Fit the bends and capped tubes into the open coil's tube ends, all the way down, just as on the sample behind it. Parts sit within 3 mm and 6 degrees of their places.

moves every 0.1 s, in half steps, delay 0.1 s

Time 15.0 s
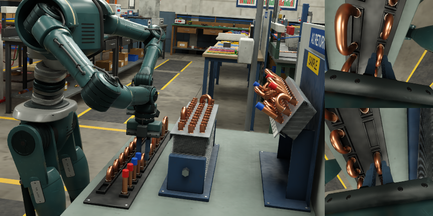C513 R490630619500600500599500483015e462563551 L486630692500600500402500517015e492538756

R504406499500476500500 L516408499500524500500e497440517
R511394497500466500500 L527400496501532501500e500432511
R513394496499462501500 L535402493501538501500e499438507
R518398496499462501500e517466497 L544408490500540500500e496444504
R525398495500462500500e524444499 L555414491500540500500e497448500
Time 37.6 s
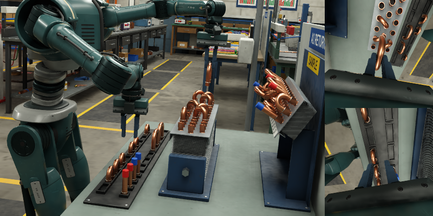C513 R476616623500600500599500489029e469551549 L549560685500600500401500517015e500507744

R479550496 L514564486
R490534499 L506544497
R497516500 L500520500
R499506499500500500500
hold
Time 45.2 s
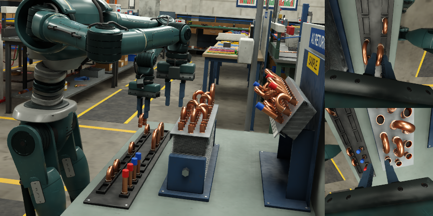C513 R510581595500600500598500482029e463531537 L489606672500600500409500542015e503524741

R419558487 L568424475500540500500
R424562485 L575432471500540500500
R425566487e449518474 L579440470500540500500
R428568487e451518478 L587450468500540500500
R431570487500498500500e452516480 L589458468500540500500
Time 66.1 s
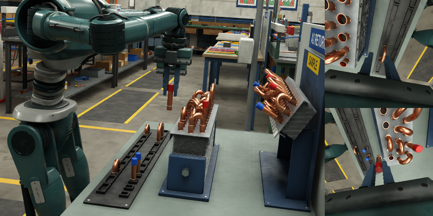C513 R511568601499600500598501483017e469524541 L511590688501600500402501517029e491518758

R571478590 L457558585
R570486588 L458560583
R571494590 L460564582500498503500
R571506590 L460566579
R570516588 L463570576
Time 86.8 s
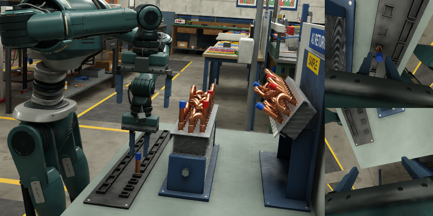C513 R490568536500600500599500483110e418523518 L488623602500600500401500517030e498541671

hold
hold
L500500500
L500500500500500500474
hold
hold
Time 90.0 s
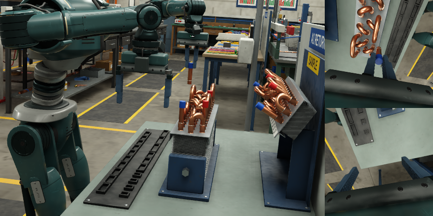C513 R490568536500600501599500483110e418523518 L531560682501600500401501517018e497508748

L535556561e481520532
L522562537
L508552517
L503528506
L500512500
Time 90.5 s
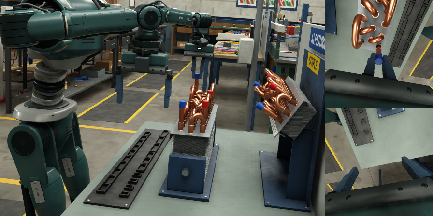C513 R490568536500600500599500483110e418523518 L537572694500600500401500517018e494513755

hold
hold
hold
L499504499
L499510499
L499520499
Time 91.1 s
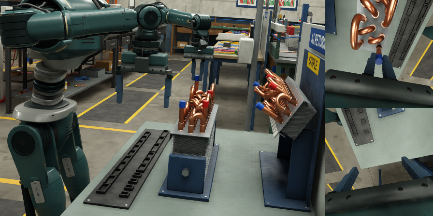C513 R490568536500600500599500483110e418523518 L537574694501600500401501517018e494514755

L500524500
L500524500
L500520500500500500510
L500512500500500500508
hold
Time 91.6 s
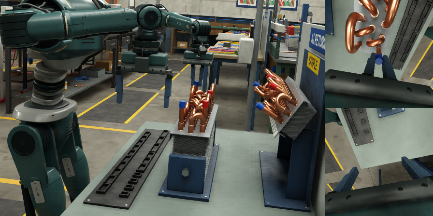C513 R490568536500600500599500483110e418523518 L537579694501600500401501517023e494516755

hold
L500498500
L499484501
L496466501
L484442507
L467426512500500500506
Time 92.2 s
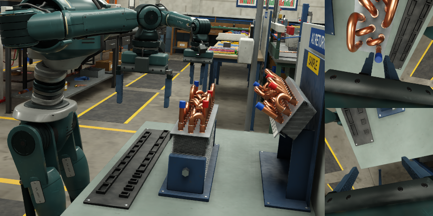C513 R490568536500600500599500483110e418523518 L537576694501600500401500517026e494515755

L446434522
L428454529500500500540
L416476535500500500540e447494549
L413494535500500503540e444500549
L416510532500500503540
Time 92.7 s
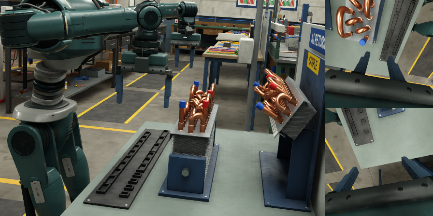C513 R490568536500600501599500483110e418523518 L522562700501600500401501517049e484511765

L426516528500500503540
L448516521501500501540
L469510514500500500534
L486506506
hold
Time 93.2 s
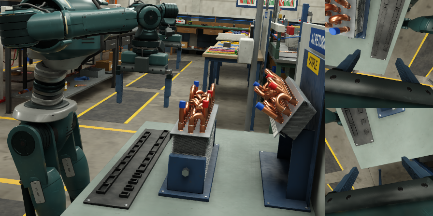C513 R490568536500600500599500483110e418523518 L505565707501600500401501517094e473514774

hold
L500500500
hold
hold
hold
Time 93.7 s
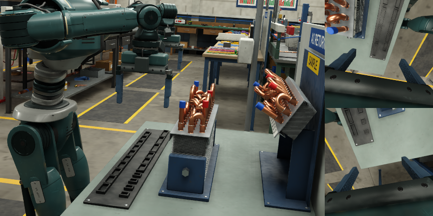C513 R490568536500600500599500483110e418523518 L505565707500600500401500517110e472515774

hold
hold
hold
hold
hold
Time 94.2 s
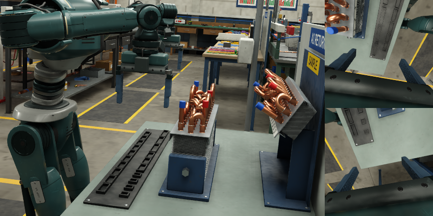C513 R490568536500600500599500483110e418523518 L505565707500600500401500517110e472515774

done
